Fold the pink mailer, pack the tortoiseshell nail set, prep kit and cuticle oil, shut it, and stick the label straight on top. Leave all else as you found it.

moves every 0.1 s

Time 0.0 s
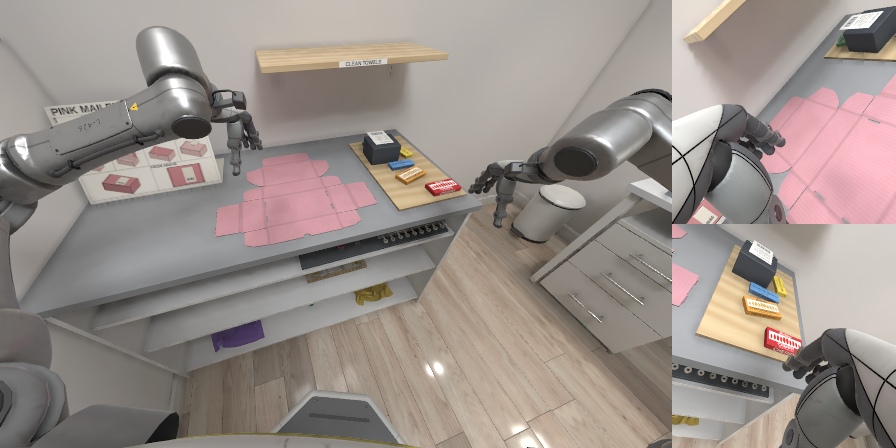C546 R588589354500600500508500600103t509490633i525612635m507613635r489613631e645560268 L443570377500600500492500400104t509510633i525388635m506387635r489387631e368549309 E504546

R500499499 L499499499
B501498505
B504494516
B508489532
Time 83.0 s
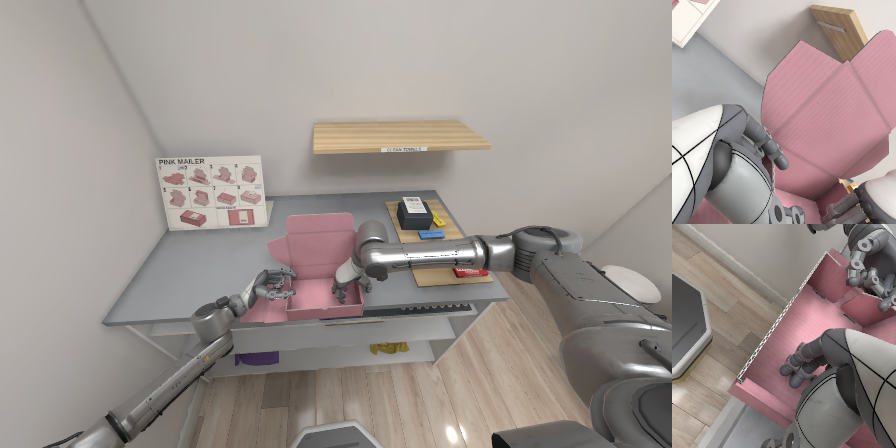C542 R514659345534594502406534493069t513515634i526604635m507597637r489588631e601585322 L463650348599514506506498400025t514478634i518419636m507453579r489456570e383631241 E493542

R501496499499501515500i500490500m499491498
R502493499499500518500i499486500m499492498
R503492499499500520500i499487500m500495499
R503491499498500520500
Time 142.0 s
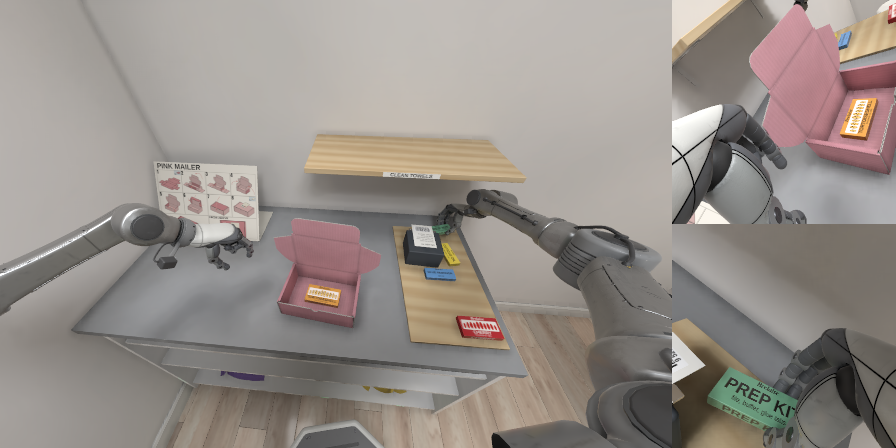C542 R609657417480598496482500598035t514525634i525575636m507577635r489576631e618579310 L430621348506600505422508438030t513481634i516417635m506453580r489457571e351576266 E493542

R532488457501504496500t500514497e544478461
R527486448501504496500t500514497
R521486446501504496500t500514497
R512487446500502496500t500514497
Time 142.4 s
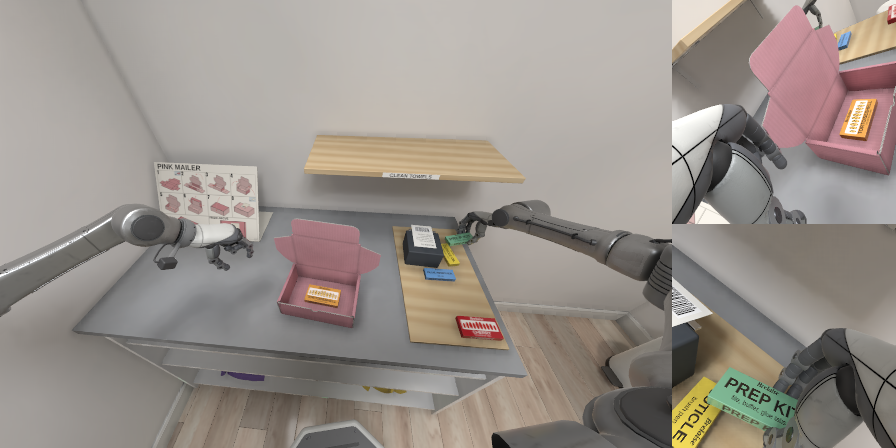C542 R623652398486599499488500599035t514525634i525575636m507577635r489576631e636568292 L430621348506600505422508438030t513481634i516417635m506453580r489457571e351576266 E493542

R502485446500500497500t500514497
R486485449500496498500t500514497r500498500
R471484453500493498500t499514497
R460485458500490499500t499514497
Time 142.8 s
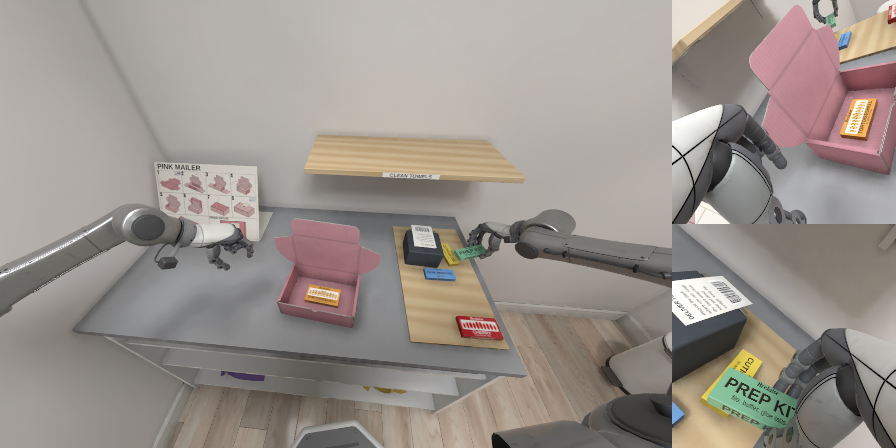C542 R619646377491600499484500599035t514525634i525575636m507577635r489576631e645557275 L430621348506600505422508438030t513481634i516417635m506453580r489457571e351576266 E493542

R455486462500489500500t499513497
R453487464499489500500t499513497r500497499
R453487465499489500500t499514497
R452488467499490502500t499514497
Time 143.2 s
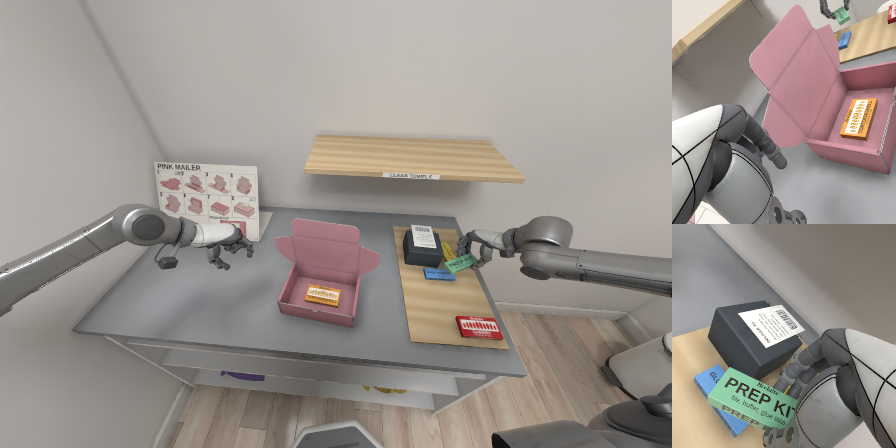C542 R601641362493600497469500595035t514524634i525575636m507576635r489576631e648551268 L430621348506600505422508438030t513481634i516417635m506453580r489457571e351576267 E493542

R451491469499492503500t499514497i500491498r500498500
R449495472498494505500t499514497
R447498475497496506500t499514497
R446501478497498507500t499514497e497522509
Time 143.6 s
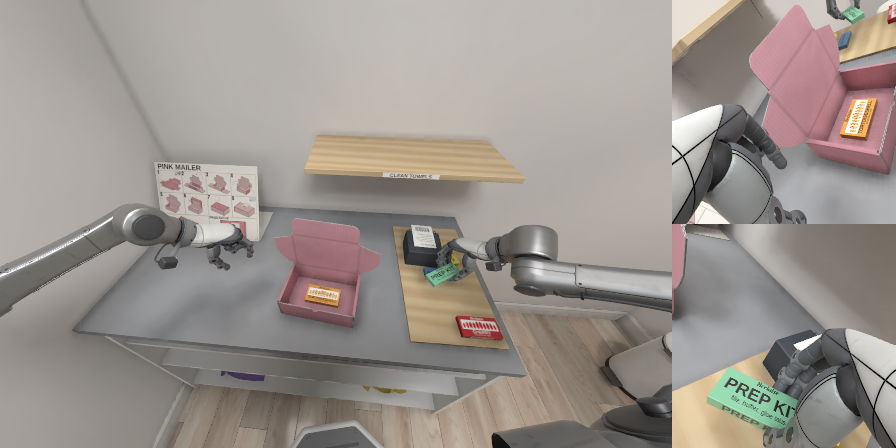C542 R580639351488599494461500592035t514525634i525575636m507577635r489576631e648553267 L430621349506600505422508438030t513481634i516417635m506453580r489457571e351576267 E493542

R446501479497499508500t499514497e496526510
R447502479496499508500t499514497
R448502478496498508500t499514497r500497499
R447502478497498508500t499514497
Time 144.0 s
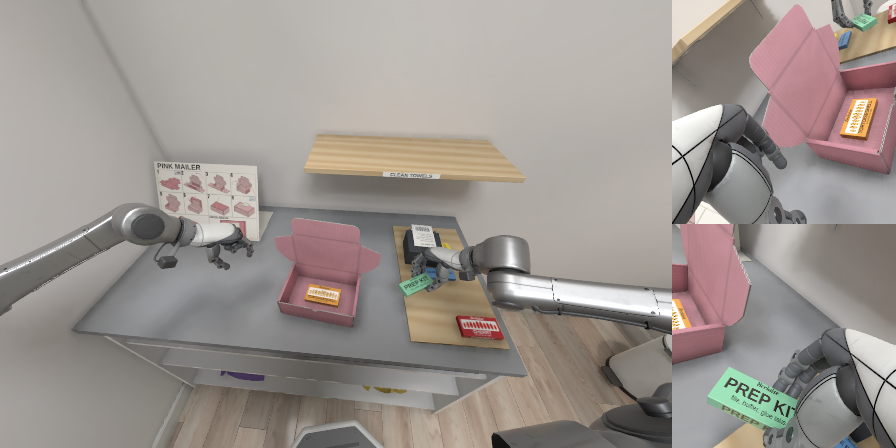C542 R558639342478597489459501591035t514525634i525575636m507577635r489576631e646565271 L430621349506600505422508438030t513481634i516417635m506453580r489457571e351576267 E493542

R447502479497499508500t499514497
R447502479497500507500t499514497
R447501481497501507500t499514497r500498500
R446502486498505505500t499514497
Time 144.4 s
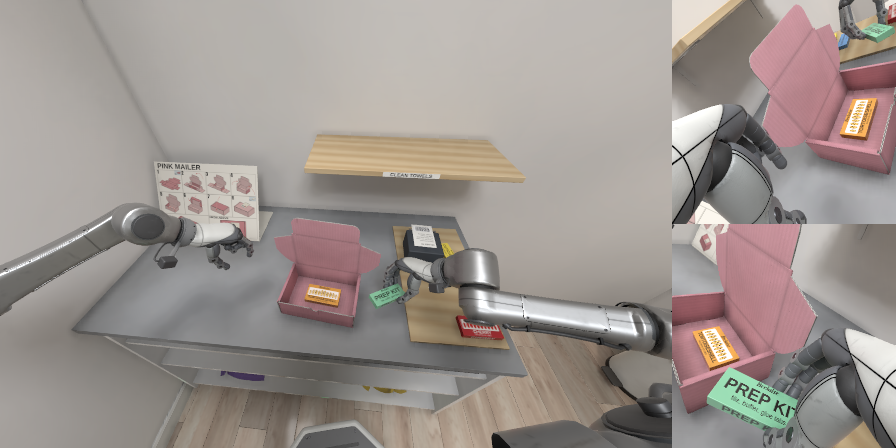C542 R536640334468594485459500591035t514524634i525575636m507577635r489576631e640584275 L430621349506600505422508438030t513481634i516417635m506453580r489457571e351576267 E493542

R445502493498509502500t499514497
R449502501499514498500t499514497r500497499e450559528
R455501507500517496500t499514497e444552530
R461501511501519495500t499514497e440545529
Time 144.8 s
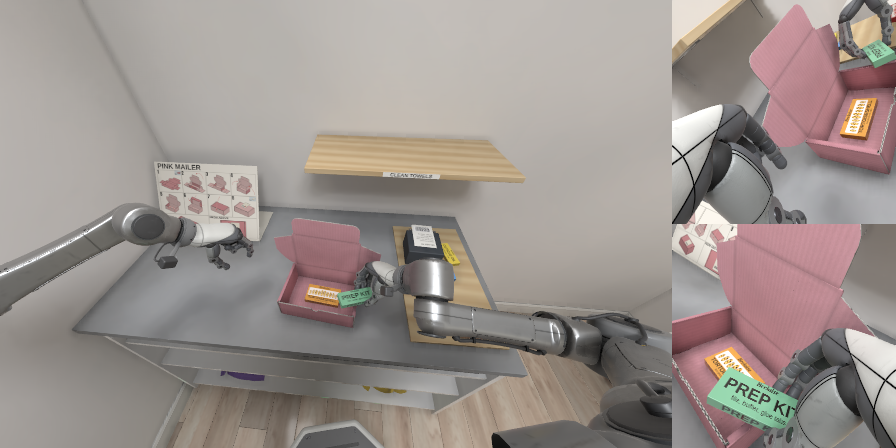C542 R517641334466593488473502596035t514524634i525575636m507577635r489576631e621608285 L430621349506600505422508438030t513481634i516417635m506453580r489457571e351576267 E493542

R465502512501519494500t499514497e438537528
R467501513502519493500t499514497r500498500e437529528
R467501513502519493500t499514497e434523527
R467501514501519493500t499514497e434517525
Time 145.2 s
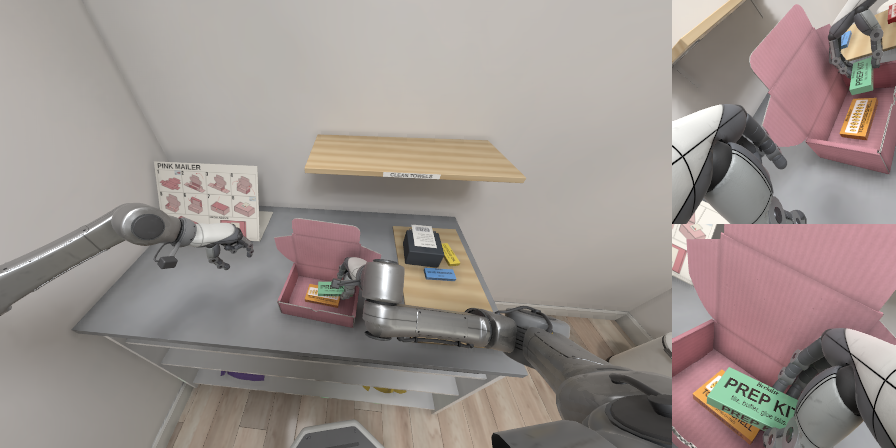C542 R501642340473596499503502600035t514525634i525575636m507577635r489577631e596621296 L430621348506600505422508438030t513481634i516417635m506453580r489457571e351576267 E493542

R469502513501518493500t499514497e437512522
R481501508501512495500t498514497r500497499e460505513
Rt498514497
R502499500t498514497
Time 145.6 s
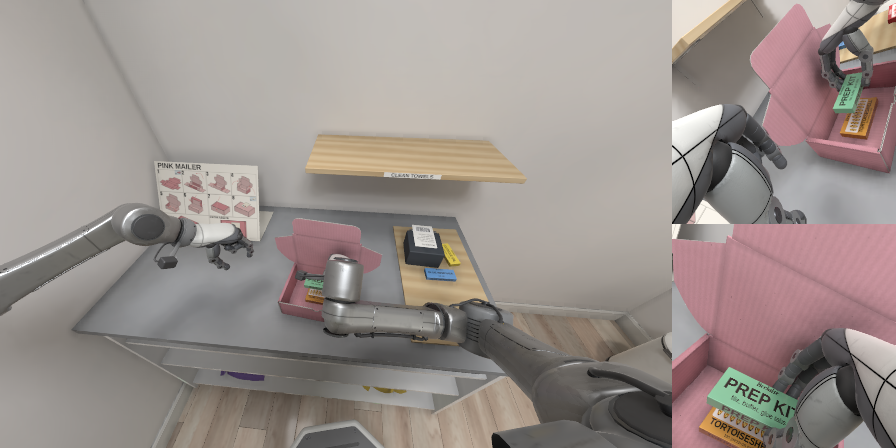C542 R493643344480598504521500598035t514524634i525575636m507577635r489576631e580624302 L430621348506600505422508438030t513481634i516417635m506453580r489457571e352576266 E493542

Rt498514497
Rt498514497r500498500
Rt498514497
Rt498514497
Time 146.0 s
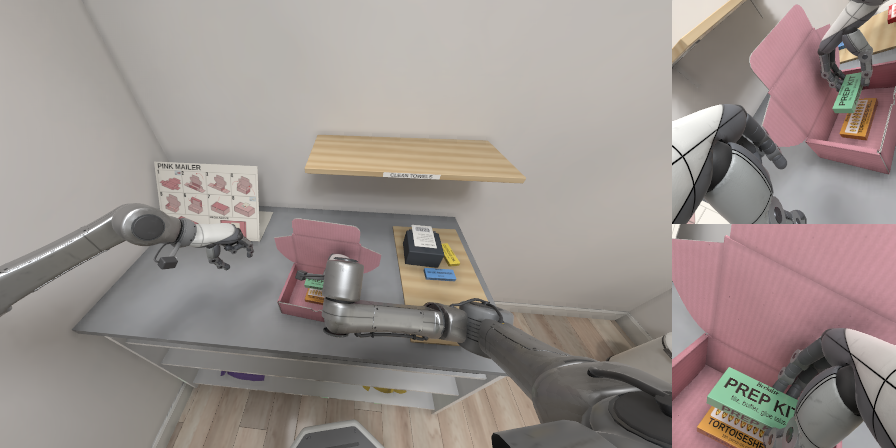C542 R493643344480598504521500598035t514525634i525575636m507577635r489577631e579624302 L430621348506600505422508438030t513481634i516417635m506453580r489457571e352576266 E493542

R502499499t498514497r500497499
R503499499t498514497
Rt498514497
Rt498514497
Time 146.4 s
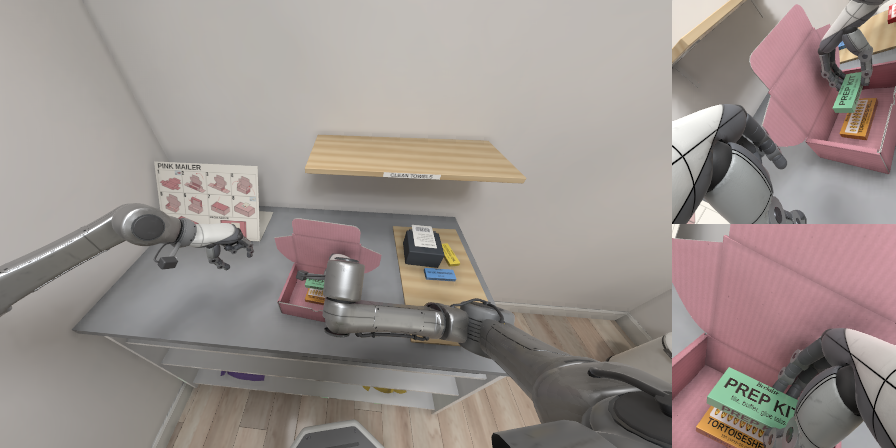C542 R493643344480598504521500598035t514524634i525575636m507577635r489576631e580624302 L430621348506600505422508438030t513481634i516417635m506453580r489457571e352576266 E493542

Rt498514497r500498500
R500507500t498514497
R499520501t498514497
R499530501t498514497
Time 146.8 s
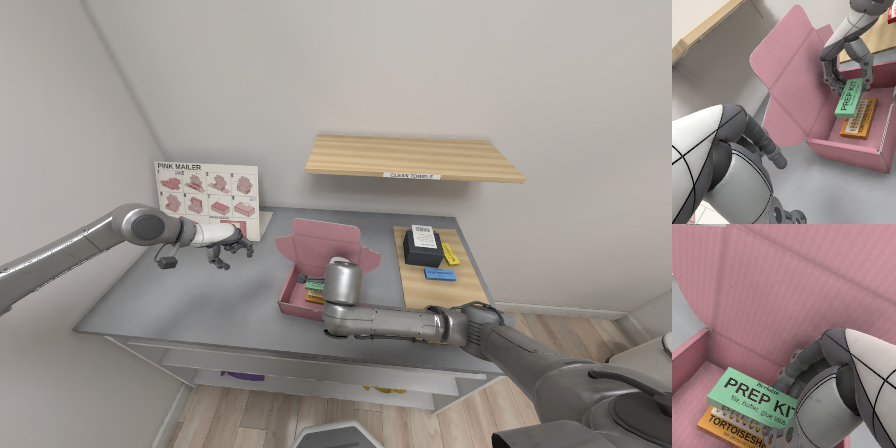C542 R492648345480598504521500598035t514525634i525575636m507577635r489577631e580625300 L430621348506600505422508438030t513481634i516417635m506453580r489457571e352576266 E493542

R500534500t498514497r500497499e505506490
R501530499t498514497e505505492
R501522499t498514497
R501513499t498514497
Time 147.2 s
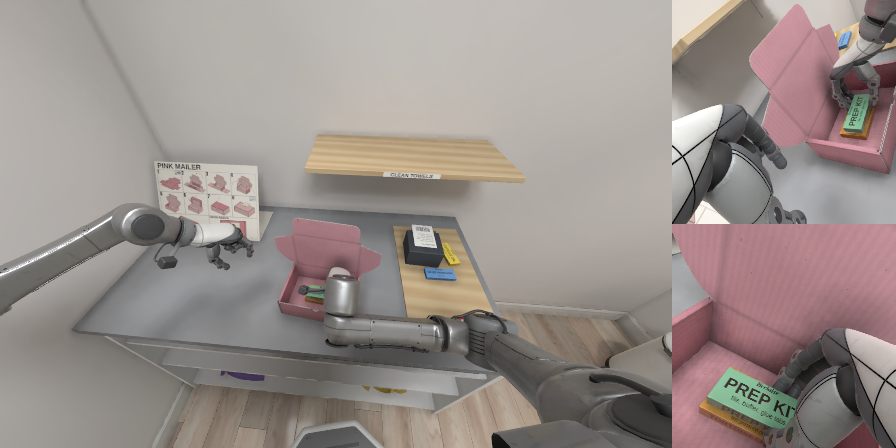C542 R492659345480598504521500598035t514524634i525575636m507577635r489576631e581627297 L430621348506600505422508438030t513481634i516417635m506453580r489457571e352576266 E493542

Rt498514497
Rt498514497
Rt498514497r500498500
Rt498514497
Rt499507499i499495499m500499500r500499500
Rt500501500i500499500m500499500r500500499
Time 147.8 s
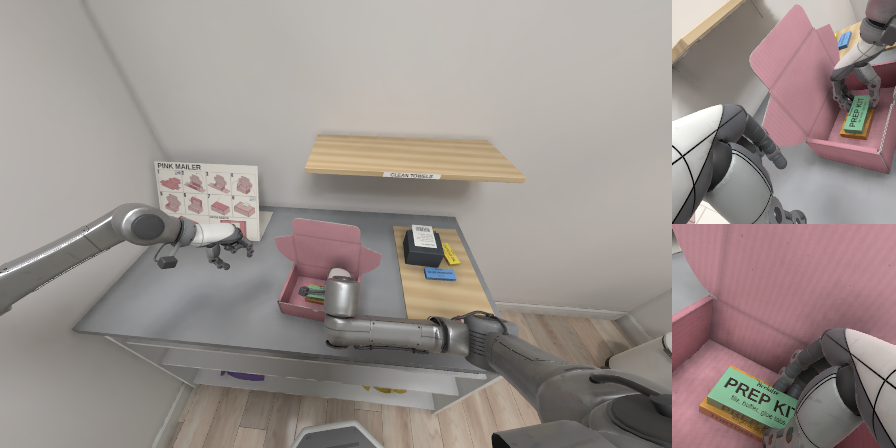C542 R492660345480598505521500598035t514524634i525575636m507576635r489576631e582628296 L430621348506600505422508438030t513481634i516417635m506453580r489457571e352576267 E493542

Rt500499500i500501500m500501500r500501500
hold
Rt500500499i500501500m500502500r500501500
Rt500499500i500502500m500503500r500502500
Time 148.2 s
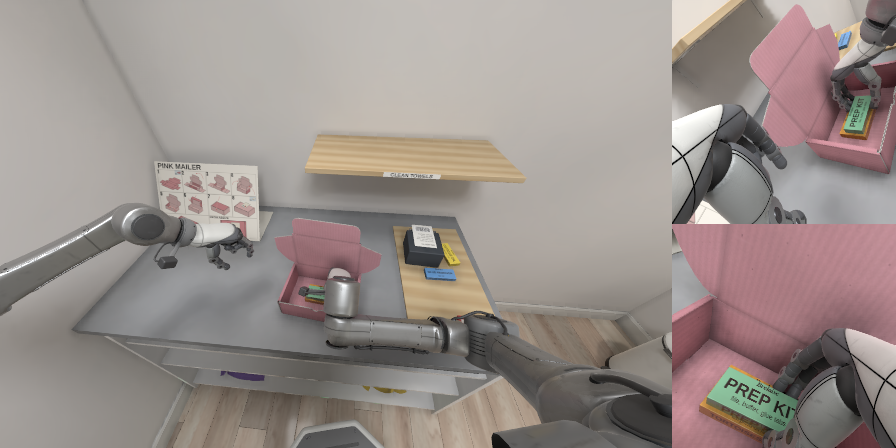C542 R492660345480598504521500598038t514522634i525577636m507577634r489577631e582628296 L430621348506600505422508438030t513481634i516417635m506453580r489457571e352576267 E493542

Rt499496500i500506500m500507501r500506500
Rt499493500i500508500m500511501r500510501
Rt499495500m499511501r500511501
Rt500498500m499510501r500508501
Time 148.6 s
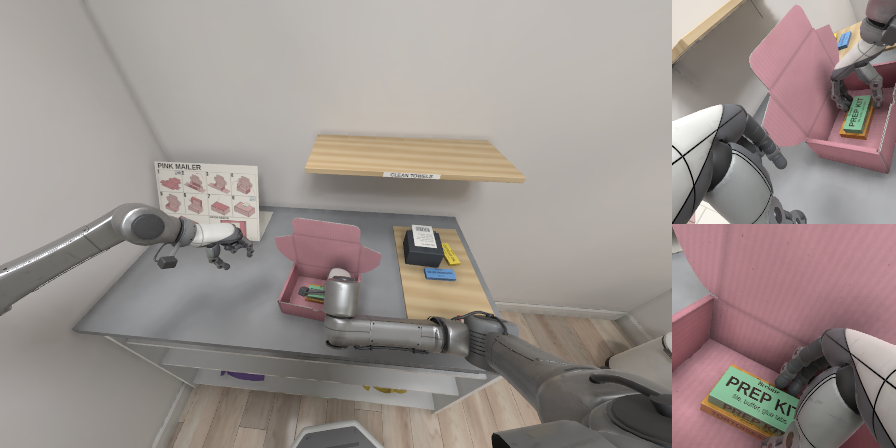C542 R492660345480598504521500598052t513516634i525584636m507586635r489587631e582628296 L430621349506600505422508438030t513481634i516417635m506453580r489457571e352576267 E493542

Rm499507501r499506500
Rr500499500
Rr500496500
hold
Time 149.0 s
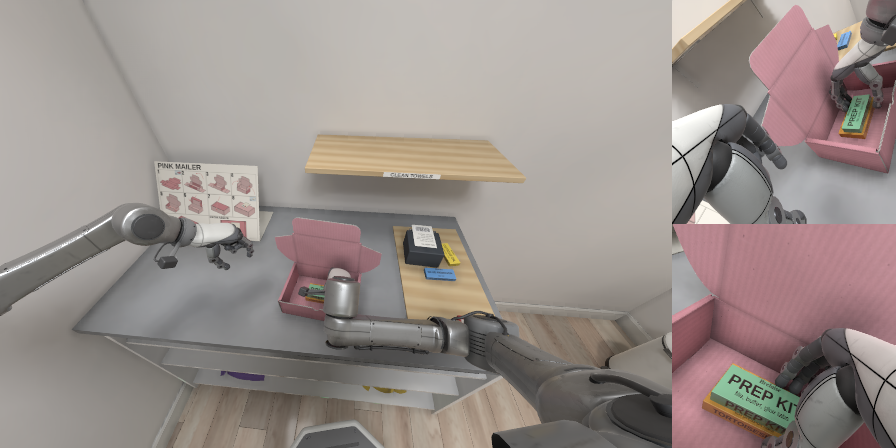C542 R492660345480598505521500598053t513517634i525585636m506588635r489588632e582628296 L430621349506600505422508438030t513481634i516417635m506453580r489457571e352576267 E493542

hold
R501483500
R501464499m500500501e495492513
R500454499m501498501e493489518
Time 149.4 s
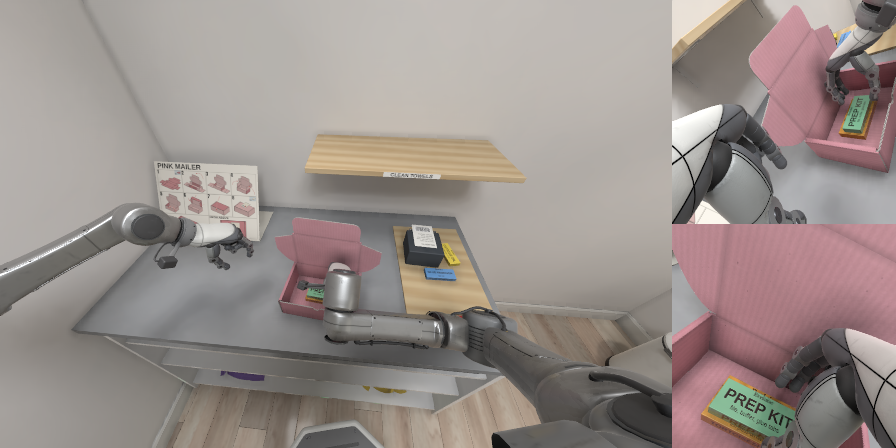C542 R492653345480598504521500598055t513517634i525585636m506591636r489586632e581627298 L430621348506600505422508438030t513481634i516417635m506453580r489457571e352576266 E493542

R501457499m501496500e492489517
R501471499m500495499
R501489499m500496499
hold
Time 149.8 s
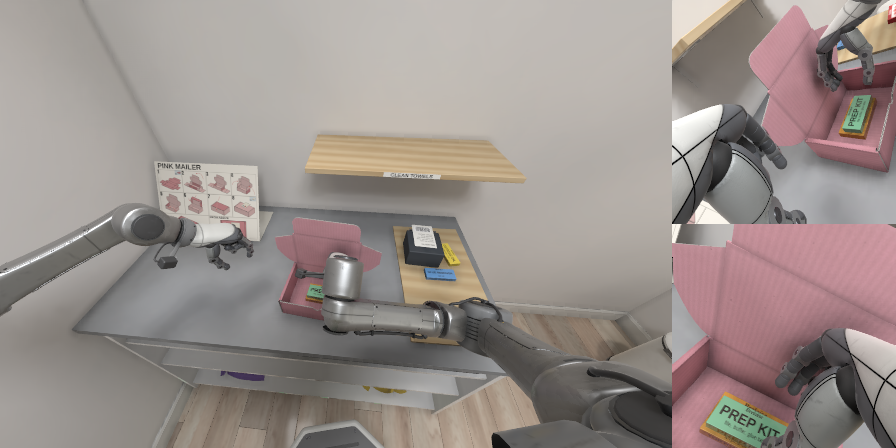C542 R492642345480598504521500598052t513517634i525585636m506586635r489586632e579624302 L430621348506600505422508438030t513481634i516417635m506453580r489457571e352576266 E493542

hold
R513499493500493504500t500498500i499502500m500501500r500502500
R525500486500486508500t499495500i499505500m500505500r500505500
R534500482500483510500t499492500i500509500m500508500r500509500
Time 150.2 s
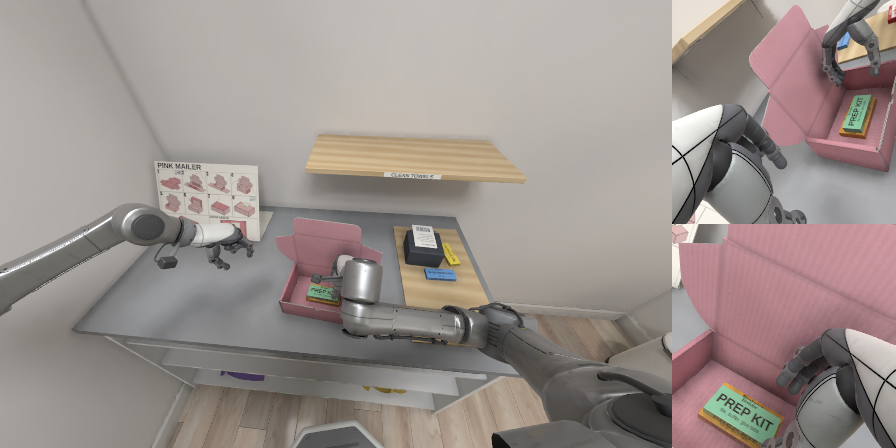C542 R498642341473596501508501600058t513514634i525588636m507588635r489589632e589623298 L430621348506600505422508438030t513481634i516417635m506453580r489457571e352576266 E493542

R535500482500482511500t498490500i500511500m500510500r500510500e568482470
R537500483499482511500t498489500i500511500m500511500r500511500
R542501485499482510500t498488500i500511500m500511500r500511500
R549502489500485507500t498488500i500511500m500511500r500511500
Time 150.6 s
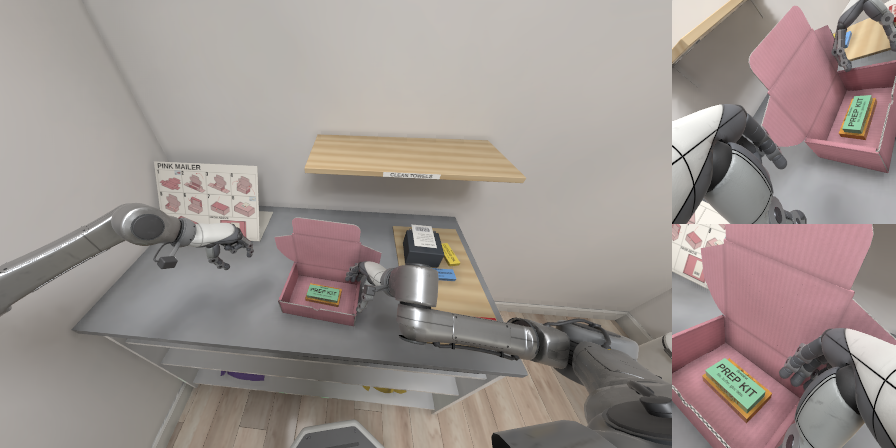C542 R511642335462592493486501599081t511502634i525600636m507600636r489601632e616614285 L430621348506600505422508438030t513481634i516417635m506453580r489457571e351576266 E493542

R556503495501489504500t498489499i500511499m500511500r500510499e560449465
R558504502501494501500t499490498i500510498m500511499r500511498
R559505507500498498500t499490496i500510496m500511497r500511497
R557505510500501496500t499489495i500510495m500511495r500511496
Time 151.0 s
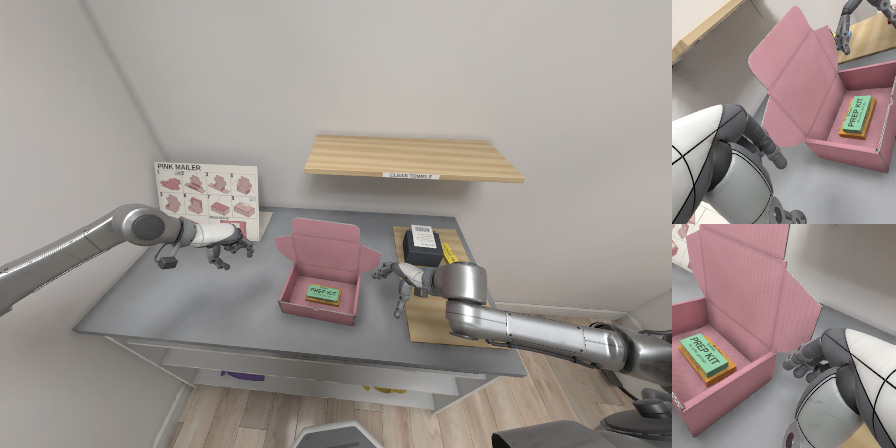C542 R536644336462592490475500597103t508487632i525615633m507615634r489616630e637594272 L430621349506600505422508438030t513481634i516417635m506453580r489457571e351576267 E493542

R556505511501501495500
R556505511502501495500t500496497
R557505511502501495500t500499499r500501499
R557505510501501495500e513460490
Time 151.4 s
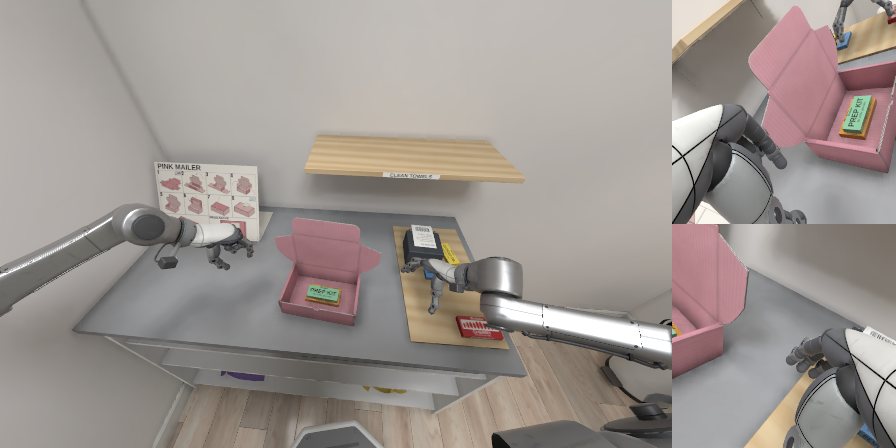C542 R560646341468594492476500597103t508482628i525621630m507621631r489621627e646577264 L430621349506600505422508438030t513481634i516417635m506453580r489457571e351576267 E493542

R556505510501501495500e510461493
R556505511501501494500
R555505511501501494500
R555505511501501495500
